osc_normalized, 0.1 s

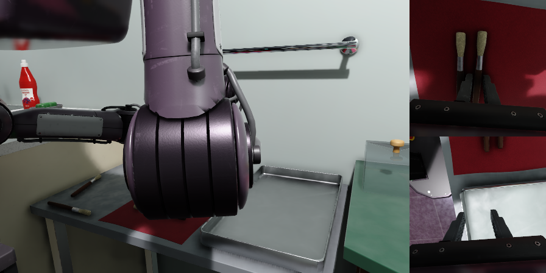R 323 -151 832, 0 0 -100, 100 -3 0, 46. L 392 46 736, 0 0 -100, 100 -3 0, 19. Base. Camera -218 -392 1104, 86 44 -25, 44 -90 -4

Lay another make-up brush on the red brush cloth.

[0.000, 0.000, 0.000, 0.000, 0.000, 0.000, 0.17, 0.000, 0.000, 0.000, 0.000, 0.000, 0.000, 0.45, 0.000, 0.000, 0.000]
